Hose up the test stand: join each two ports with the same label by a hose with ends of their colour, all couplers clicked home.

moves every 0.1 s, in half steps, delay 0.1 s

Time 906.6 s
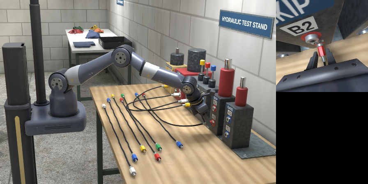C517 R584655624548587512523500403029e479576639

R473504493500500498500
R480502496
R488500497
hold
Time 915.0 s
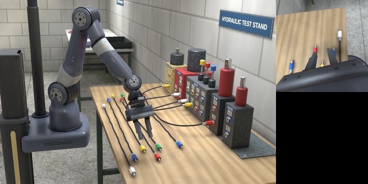C517 R504646560524586455412500453036e441530605

R452540493502534502500
R466538494500530502500
R482532498500522500500
R492520499500512500500
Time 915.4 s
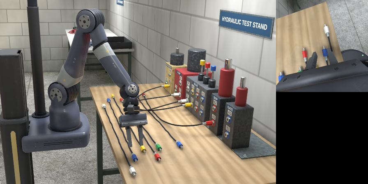C517 R495654558513587451403500475036e446532603

R498510500500504500500
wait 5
R500500500
hold
hold
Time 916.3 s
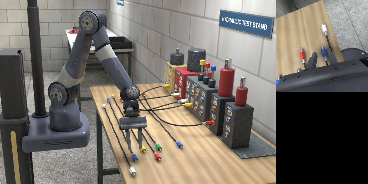C517 R494656558511587451402500478036e449533603

R500500500
hold
R500502500500500500497
R498510500500500500497
R498520500
R498530500
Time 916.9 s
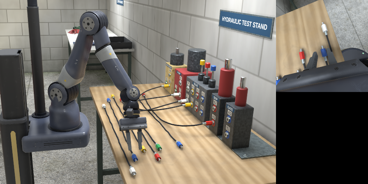C517 R494658558511587451402500478033e450534602

R496534500
R496534500
R498532500
R498522502
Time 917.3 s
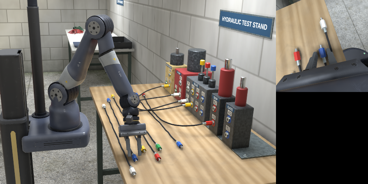C517 R494666558511587451402500478033e456538600

R498510502
R498504500
hold
R500500500500500500467
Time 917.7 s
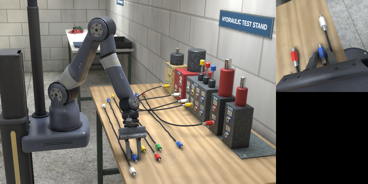C517 R494668558511587451402500478033e458539598

R500502500
hold
hold
hold
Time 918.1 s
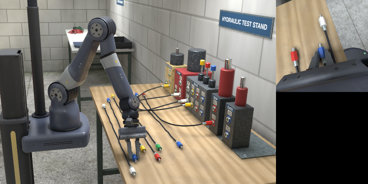C517 R494668558511586451402500478020e458539599

hold
R500494498
R502482498
R508458501500494500500
R518442504500488500500
R530438505500478500500
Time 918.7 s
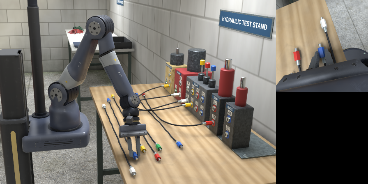C517 R495664558512587451403500476020e455537600

R543442509500468500500
R555452512500464498500
R563462515500464498500
R565472517500464500500
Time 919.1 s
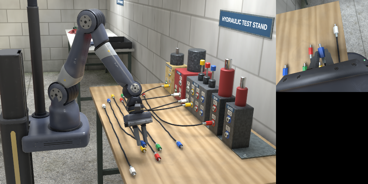C517 R504651560522587455410500456020e446532604

R568478521500464500500
R568484523500464500500
R568486525500462500500
R566490527500464500500
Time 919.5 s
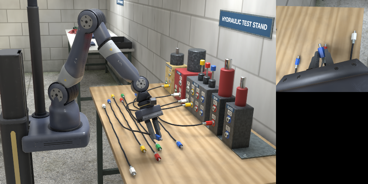C517 R519646565533587463425500434020e447532605

R567492529500464500500
R565496531500464500500
R565498533500464498500
R565502533500464498500
